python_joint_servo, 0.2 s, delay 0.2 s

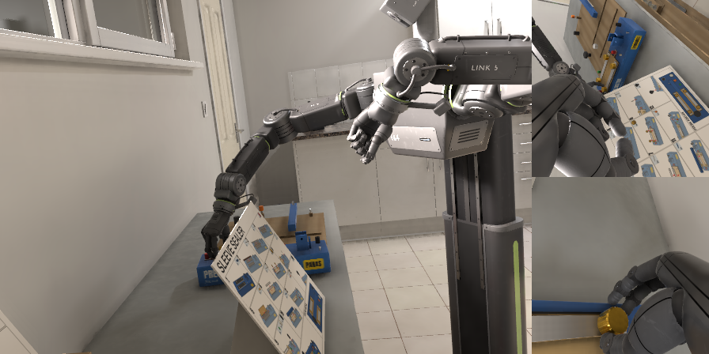R joints 77 49 -106 78 82 -27 7, 604 -258 86, -2 -1 -100, 89 47 -2, 24, tips 10 21 104, 21 59 105, 5 57 104, -8 36 47, -18 35 43. L joints 123 76 -111 113 122 -64 -92, 471 269 367, 57 -2 -82, 34 92 21, 0, tips 15 -31 91, 16 -48 92, 6 -37 62, -8 -34 56, -18 -33 50. Torso joints 794. Base. Camera 1010 1031 535, -40 -90 -18, -90 42 -13
right.servo_j([1.349, 0.851, -1.848, 1.359, 1.436, -0.480, 0.115])
right.gripper.move(0.024)
right.move_thumb(0.010, 0.021, 0.104)
right.move_index(0.021, 0.059, 0.105)
right.move_middle(0.005, 0.057, 0.104)
right.move_ring(-0.008, 0.036, 0.047)
right.move_little(-0.018, 0.035, 0.043)
left.servo_j([2.149, 1.332, -1.945, 1.970, 2.123, -1.115, -1.613])
left.gripper.move(0.000)
left.move_thumb(0.015, -0.031, 0.091)
left.move_index(0.016, -0.048, 0.092)
left.move_middle(0.006, -0.037, 0.062)
left.move_ring(-0.008, -0.034, 0.056)
left.move_little(-0.018, -0.033, 0.050)
torso.move(0.794)
base.move(0.000, 0.000, 0.000)

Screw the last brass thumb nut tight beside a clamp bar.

right.servo_j([1.172, 0.737, -1.486, 0.992, 2.033, -0.896, -1.141])
right.gripper.move(0.023)
right.move_thumb(0.009, 0.021, 0.104)
right.move_middle(0.005, 0.055, 0.103)
right.move_ring(-0.009, 0.036, 0.047)
right.move_little(-0.018, 0.034, 0.043)
left.servo_j([2.150, 1.332, -1.944, 1.968, 2.125, -1.117, -1.613])
left.move_middle(0.006, -0.037, 0.063)
left.move_ring(-0.009, -0.034, 0.056)
base.move(0.000, 0.000, -0.001)
